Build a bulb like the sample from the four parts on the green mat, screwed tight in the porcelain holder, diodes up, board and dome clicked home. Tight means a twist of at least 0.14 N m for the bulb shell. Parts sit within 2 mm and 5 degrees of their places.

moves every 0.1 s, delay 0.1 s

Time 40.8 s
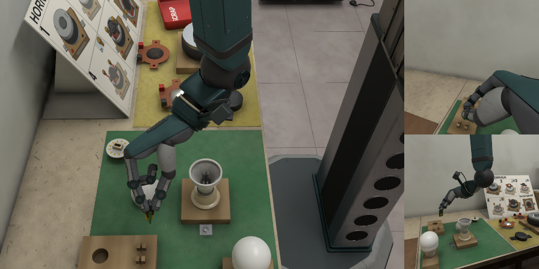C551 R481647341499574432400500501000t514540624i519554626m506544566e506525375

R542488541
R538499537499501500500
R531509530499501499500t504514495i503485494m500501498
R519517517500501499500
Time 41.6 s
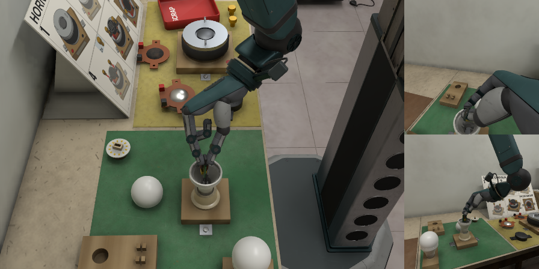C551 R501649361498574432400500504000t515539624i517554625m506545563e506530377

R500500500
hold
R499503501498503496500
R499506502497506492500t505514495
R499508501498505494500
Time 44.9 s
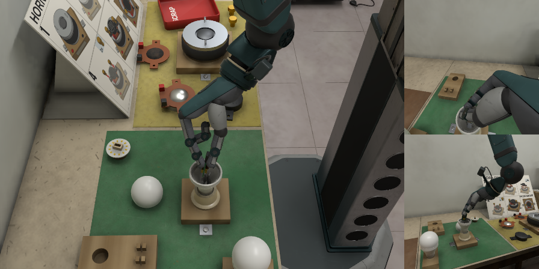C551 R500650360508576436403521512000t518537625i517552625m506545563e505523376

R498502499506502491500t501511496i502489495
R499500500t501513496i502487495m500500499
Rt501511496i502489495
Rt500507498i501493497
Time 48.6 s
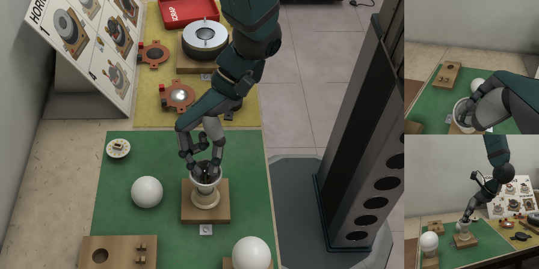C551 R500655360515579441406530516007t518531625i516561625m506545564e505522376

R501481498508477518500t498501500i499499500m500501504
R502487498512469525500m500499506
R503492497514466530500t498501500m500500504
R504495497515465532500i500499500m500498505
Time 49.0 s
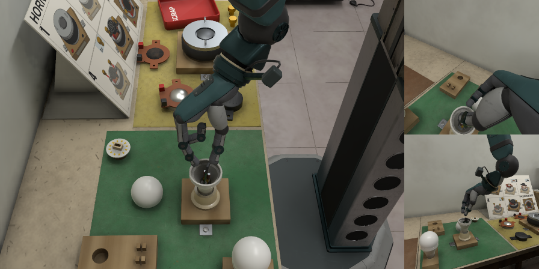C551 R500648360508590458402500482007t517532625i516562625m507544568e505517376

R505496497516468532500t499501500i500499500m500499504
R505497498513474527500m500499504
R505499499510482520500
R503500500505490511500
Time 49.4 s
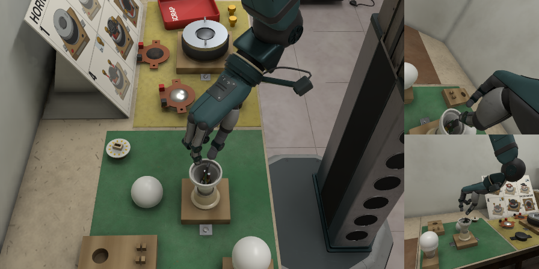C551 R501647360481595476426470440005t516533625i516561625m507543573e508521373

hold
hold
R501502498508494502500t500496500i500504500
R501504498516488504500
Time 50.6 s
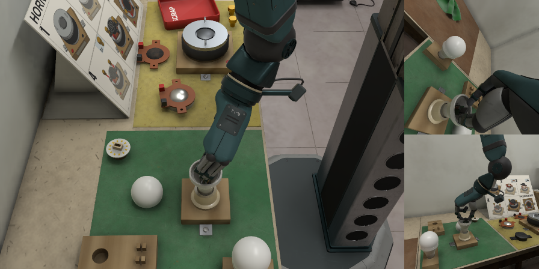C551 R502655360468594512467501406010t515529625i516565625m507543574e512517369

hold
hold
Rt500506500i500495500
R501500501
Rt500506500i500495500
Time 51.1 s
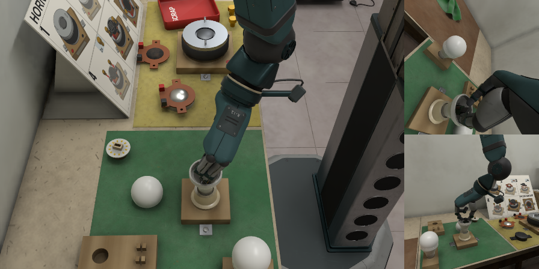C551 R502655360468594512467501406009t515530625i516564626m507543574e512518369

R500500500t500506500i501494500
R498500498t500505500
R497500496t500502500i500498500
R498502496t501506497i501494497
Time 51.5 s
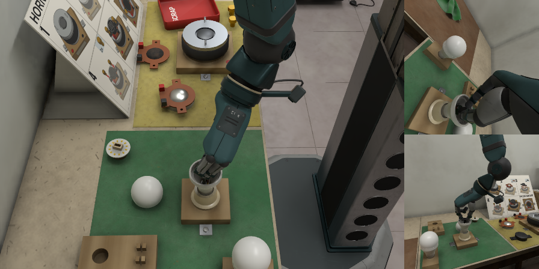C551 R502655359468594511467500406000t515537625i516558626m507543574e512518369

R499504498t501507497i501493497m500500498
R500506500t501509497i501492497m500500497
R500507500i501493499m500500497
R500508500m500500497
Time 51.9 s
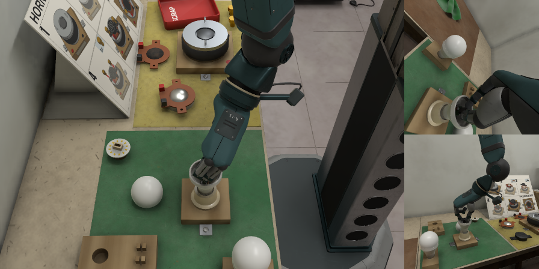C551 R501656359468594511467500406000t514536624i516557625m507543572e512518369

R499509500i501492498
R499508499t503511497i501490497m500500498
Rt503513496i501489496m500501498
hold
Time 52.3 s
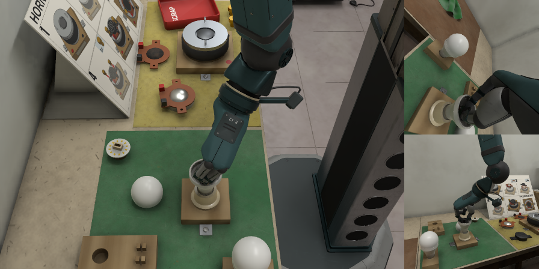C551 R501658359468594511467500406000t514535625i516557626m507543569e512520369

Rt504515496i502488496m500500498
Rt504516495m500500498
R500502500t504517495i502487495m500500497
R500500500t504518494i503486495
R500499500t504519494i503484494m500500498
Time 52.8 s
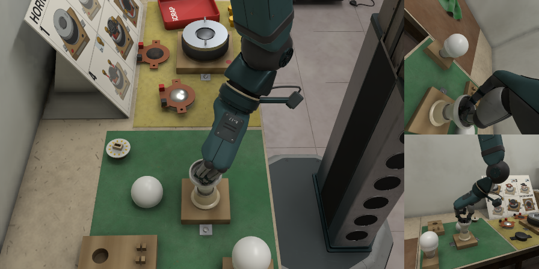C551 R501658359468594511467500406000t514536625i516557626m507544566e512520369

R500499499
R500499499
Rm500501498
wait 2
Rt502510497i501492497m500499500
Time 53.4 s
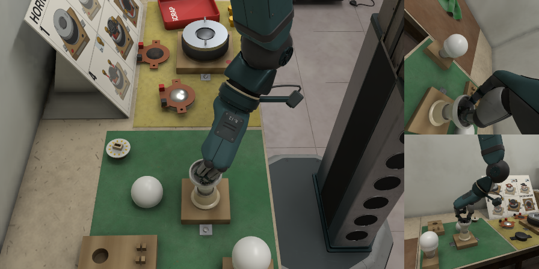C551 R501657359469594511467500406001t515536625i517557626m507545563e512520369

Rt499500500i500499500m500499501
Rt500498500i500502500
Rt500496500i500504500
Rt500495499i499506499m500500502
Rm500498504
Rt500499499i499502500m500499507
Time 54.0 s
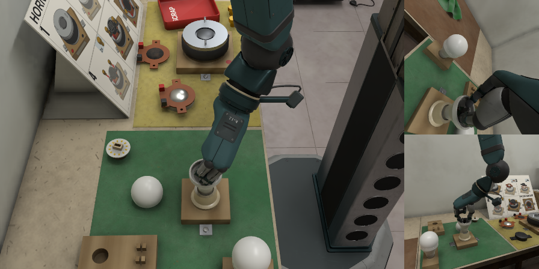C551 R501657359468594511467500406007t515531625i516561626m507544564e512519369

Rt500501500i499502501m500500505
Rm500500503
Rm499500502
R499496500t500501500i499502500m499500502
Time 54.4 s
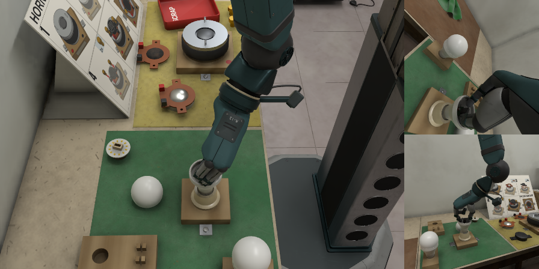C551 R501657359468594511467500406008t515530625i516562625m507543570e512519369

R500490500m500500502
R500483501m500500502
R500477501m500500502
R500477501i500499500
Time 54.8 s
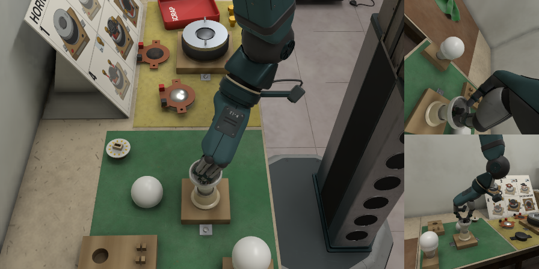C551 R501653358468594511467500406008t515531625i515563626m506543573e512515369

R500482500
R500489500
R500495500
hold
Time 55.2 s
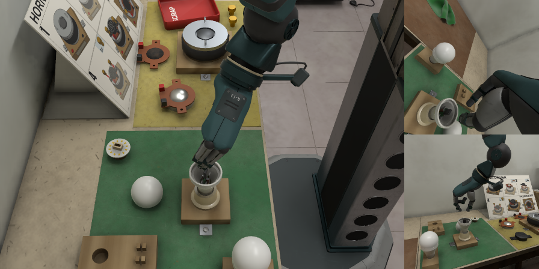C551 R501645358468594511467500406007t515531625i515563626m506543574e513507369

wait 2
Rt500499500i500502500m500500501
Rt500490502i500513502m500499510
Rt500475502i500525502m498512533
Rt500464499i503534500m497542547
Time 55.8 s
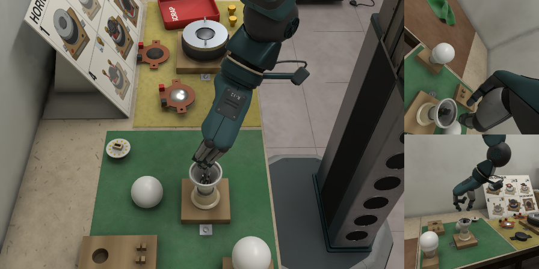C551 R501645358468594511467500406008t515530625i515564626m506543575e513507369

Rt501467497i506530497m497556539
Rm500545516
Rt500491498m501524501
Rm501513499
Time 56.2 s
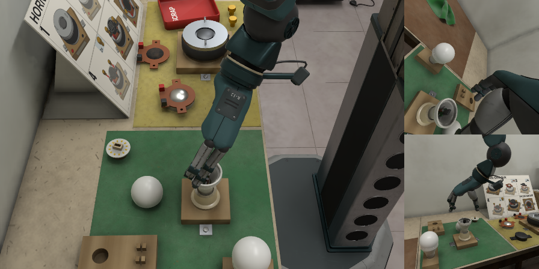C551 R501645359468594511467500406086t515493624i519601626m503588626e513507369

Rt500499500
hold
R500501500502498501500t500508501i500492500m500490500
R502502500507492502500t500512501i500489500m500488500
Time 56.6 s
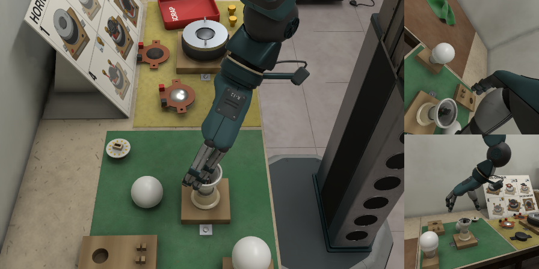C551 R501645358468594511467500406096t515488623i521604625m504606625e513507369

R504504499514484502500t500513501i500488500m500488500
R505506498521474503500t500512500i500491500m500489500
R507507498526465503500t500505501i500497501m500498500
R508508498529459502500t500502500i500499500m500499500
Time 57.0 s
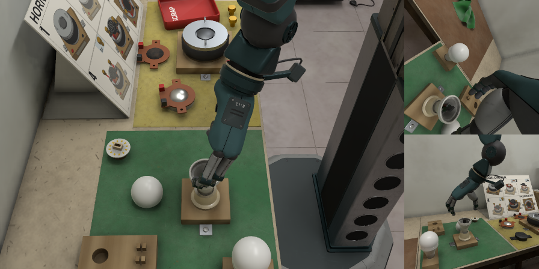C551 R502646359461590521490519402074t515502624i521590625m504591625e515505368

R508509499528456500500t500503500i500498500m500499500
R509509499527454498500t500510500i500494500m500496500
R508509499524453495500t500499500i500500499m500499500
R505510500521456493500t500502500i500499500m500498500
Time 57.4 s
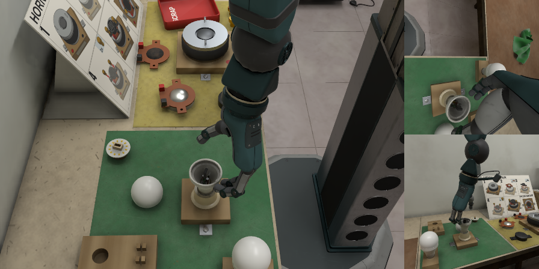C551 R505650358443579524548556432065t515508625i521586626m504589625e519503364

R501513501517464492500t500497500i500501500
R493518502510479494500
R487522504504494497500
R485520504501501499500
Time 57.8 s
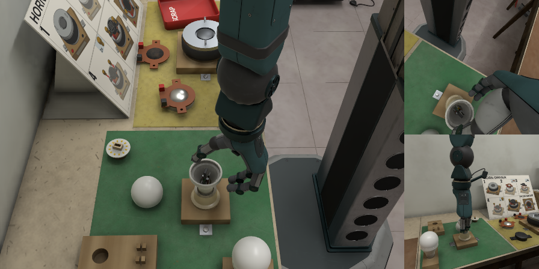C551 R505656358441580513577561481064t515508625i521586626m504587625e520509363

R489515503500503500500
R495507502
hold
R500500500
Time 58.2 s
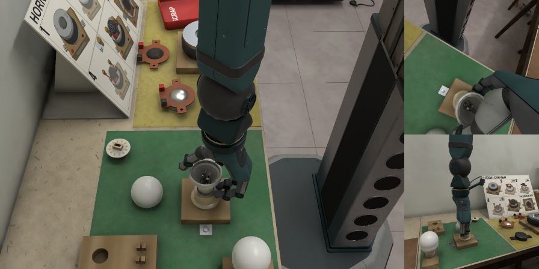C551 R500663360442580515577560480065t515507625i521586626m504587625e516516365

hold
Rt500503500i500496500m500495500
hold
Ri500496500m500495500
Rt500503500i500495500m500495500
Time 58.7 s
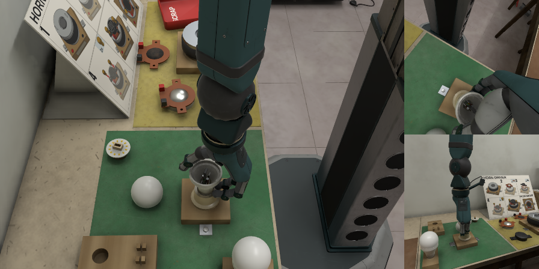C551 R500663359442580515577560480061t515508625i521584626m504585625e516516365

Ri500495500m500495500
Rt500503500i500499500m500495500
Rt500503500i500501500m500495500
Rt500502500i500498500m500499500
Rt500507499i500493499m500498499
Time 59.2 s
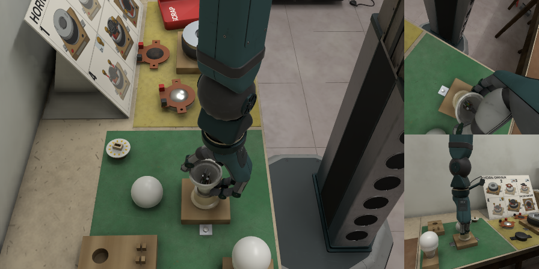C551 R500663359442580515577560480053t515512625i521580626m504578626e516516365

Rt500512499i500491499m500496499
R500500500500504500500t500512499i500491499
R500500500500515500500t501513499i500490499m500493499
R499500499500528500500
R499500498500542500500t502513498
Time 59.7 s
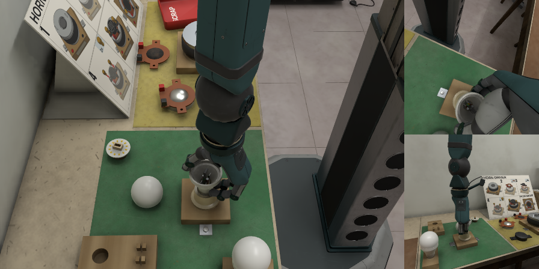C551 R500663360445580524573560468050t514513625i521579625m504578626e516516365

R498500498500552500500
R498500498500556500500
R498500499500557501500
R497500499500557501500
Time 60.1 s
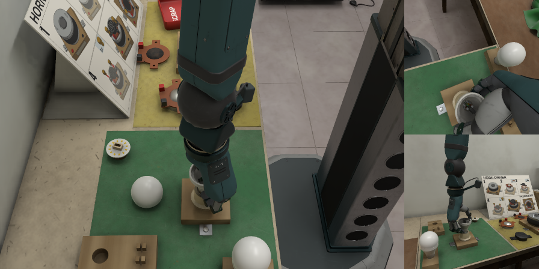C551 R501663360472580554537560430050t515513624i521578625m504577626e515518366

R497500500500557500500
R497499501500558500500
R498500501500558500500
R498500501500557500500
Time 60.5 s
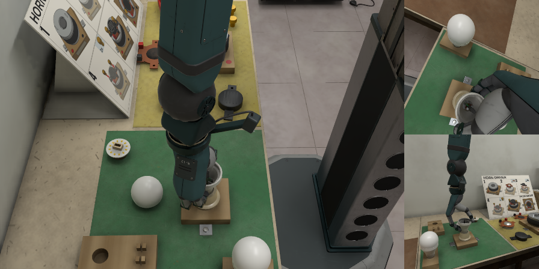C551 R501663360529580553461560430050t515513624i521578625m504577626e511518370

R498499502500557500500
R499500502500557500500
R499500502500556499500
R500499502501556499500
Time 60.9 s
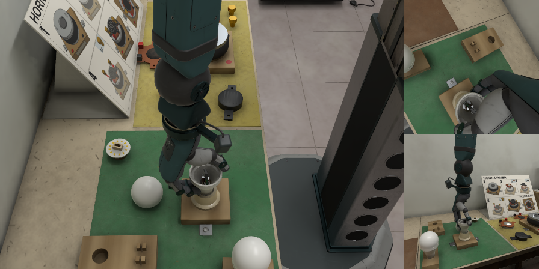C551 R502663359559580511421560484050t514513624i521578625m504577626e507518374

R500500502500555499500
R501500502500553500500
R501499501500552500500
R501500501500552499500t503514499m501494498
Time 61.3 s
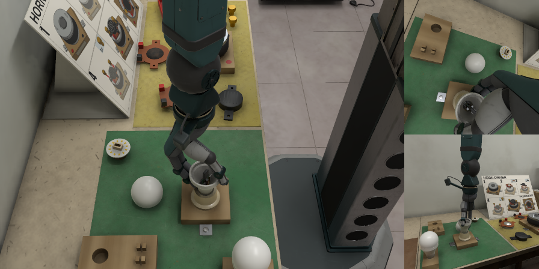C551 R501663359548580464435560547050t514513624i521578625m504577626e506516375

R502500500500548499500
R501499500500538500500
R500499499500526500500
R500500499500513500500
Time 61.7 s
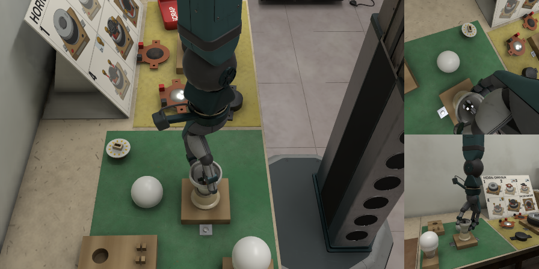C551 R501663359517580442477560577050t515513624i521578625m504577625e508516373

hold
hold
R499499499t503512499i499492499
Rt501505500i499496500m500497500
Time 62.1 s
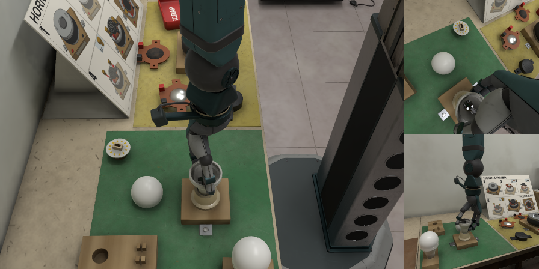C551 R501663359513580441483560578050t515513624i521578625m504577625e508516373

Rt500499500i500501500m500501500
R499498500500500500500t500497500i501502500m500503500
R498493504500501500500t500496500i501504500m500505500
R498487509500502500500t500488500i500513500m500514500
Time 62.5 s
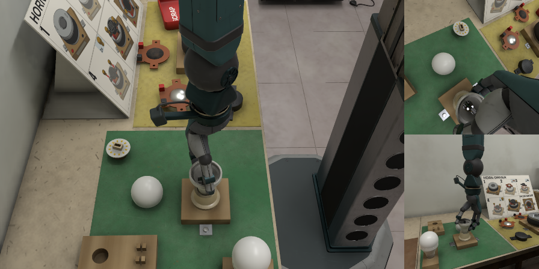C551 R501663359513580441484560578055t515510625i521581626m504580625e508516373

R497482513500503500500t500490500i500511500m500512500
R497479516500504500500t500494500
R498482514500503500500m500502500
R498487510500502500500t500501500
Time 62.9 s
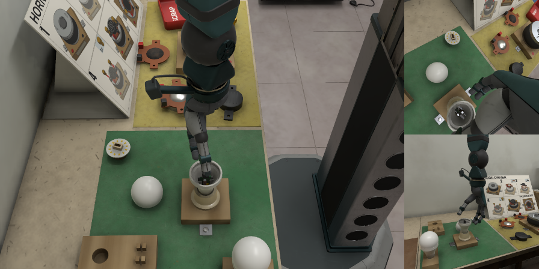C551 R499656364510580441487560579076t515501625i522592626m504592625e506508376

R499493505
R500498502500501500500
hold
hold
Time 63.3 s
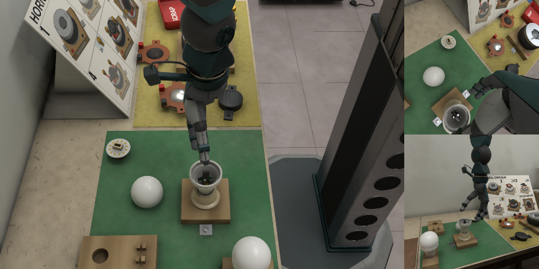C551 R499652367508580440489560579076t515501625i522592626m504592626e505504378

hold
Rt501499500i499502500m500494499
Rt500495500i497507500m500477491
Rt500490499i495511499m501457470
Rt500488498i495510498m502461456
Ri497506498m502478464
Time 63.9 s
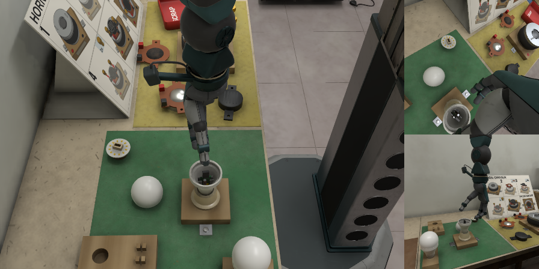C551 R499652367508580440489560579071t515496624i519600625m504566614e505504378

Rm501494482
Rm501498493
Rm500499495
Rm500500496
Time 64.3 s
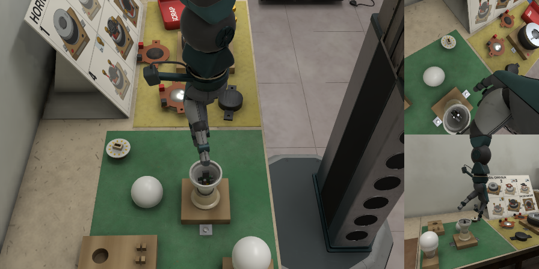C551 R499652367508580440489560579071t515488623i516605624m506544579e505504378

hold
hold
R494503503498497503500t500515501i499483500
R487506507496493506500t500518498i499481497
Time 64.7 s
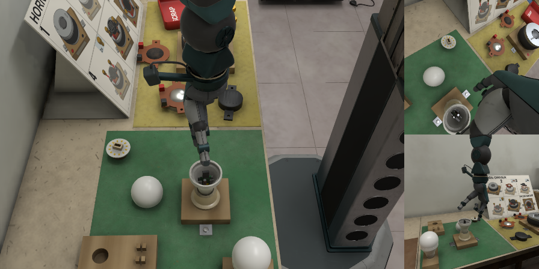C551 R499652367508580440488560579071t515489623i516605624m506544574e505504378

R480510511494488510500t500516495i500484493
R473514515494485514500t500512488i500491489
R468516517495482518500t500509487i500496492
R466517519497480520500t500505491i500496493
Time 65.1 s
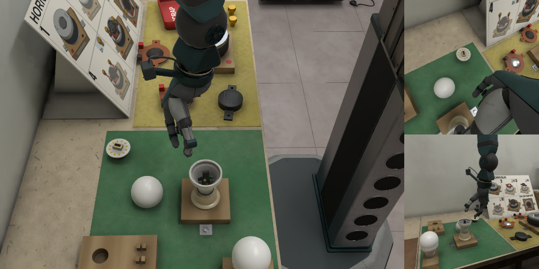C551 R488657371507576435463562569037t515511615i515582615m506544574e499510385

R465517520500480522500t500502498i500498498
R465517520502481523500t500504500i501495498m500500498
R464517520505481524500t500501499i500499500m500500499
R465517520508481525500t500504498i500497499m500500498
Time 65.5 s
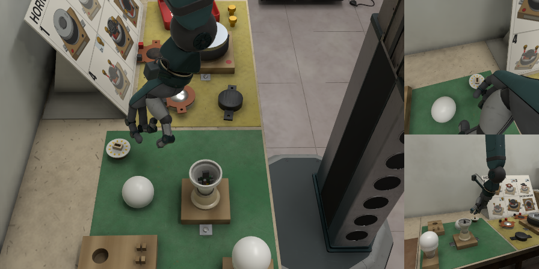C551 R473665379502578438426543552031t515515610i516578611m506544573e493523396

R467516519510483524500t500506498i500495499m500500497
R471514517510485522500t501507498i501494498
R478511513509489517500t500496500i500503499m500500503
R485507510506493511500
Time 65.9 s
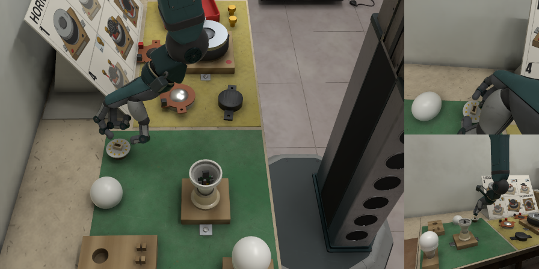C551 R459672386489585448406509534022t516521608i516573609m506544571e491537405

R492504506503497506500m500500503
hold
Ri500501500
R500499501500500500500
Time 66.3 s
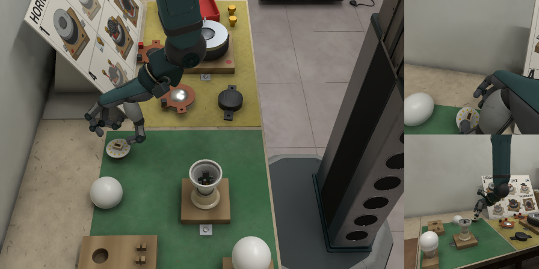C551 R456673388484586451405500531032t515514608i516579609m506544574e491541408

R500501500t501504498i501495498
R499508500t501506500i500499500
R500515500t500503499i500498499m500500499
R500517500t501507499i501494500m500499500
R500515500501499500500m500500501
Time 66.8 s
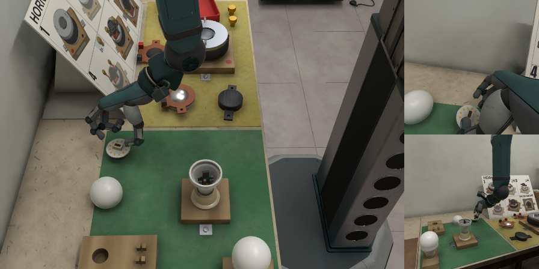C551 R456676388485586451405500530027t516519608i516577609m506544574e492545408

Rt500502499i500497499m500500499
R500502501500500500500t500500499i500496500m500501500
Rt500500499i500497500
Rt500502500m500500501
